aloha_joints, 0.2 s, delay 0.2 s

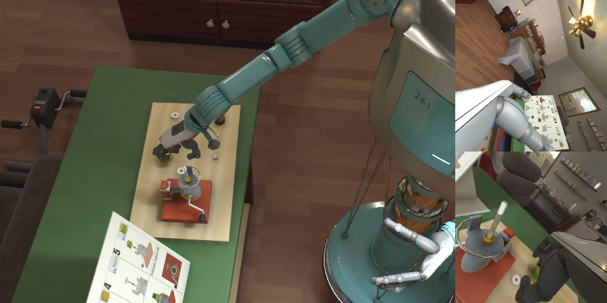R joints 17 35 -9 84 12 -65 48, 507 -448 899, 4 6 -100, 79 -62 0, 28, tips 16 17 107, 16 76 108, 7 44 74. L joints -29 3 -11 133 19 -17 91, 379 114 1091, 63 -76 17, -76 -54 37, 96, tips 15 12 123, 21 -106 124, 4 -106 125. Torso joints 431. Camera 854 301 2159, -31 -45 -84, -78 63 -6
[-0.514, 0.049, -0.187, 2.316, 0.337, -0.292, 1.587, 1.00, 0.015, 0.012, 0.123, 0.021, -0.106, 0.124, 0.004, -0.106, 0.125, 0.298, 0.606, -0.159, 1.465, 0.214, -1.130, 0.840, 0.29, 0.016, 0.017, 0.107, 0.016, 0.076, 0.108, 0.007, 0.044, 0.074, 0.431]

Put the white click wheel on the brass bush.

[-0.514, 0.050, -0.187, 2.315, 0.337, -0.291, 1.587, 1.00, 0.015, 0.012, 0.123, 0.021, -0.106, 0.124, 0.004, -0.106, 0.125, 0.308, 0.600, -0.209, 1.303, 0.209, -0.979, 0.751, 0.21, 0.016, 0.023, 0.106, 0.016, 0.072, 0.108, 0.006, 0.044, 0.074, 0.431]
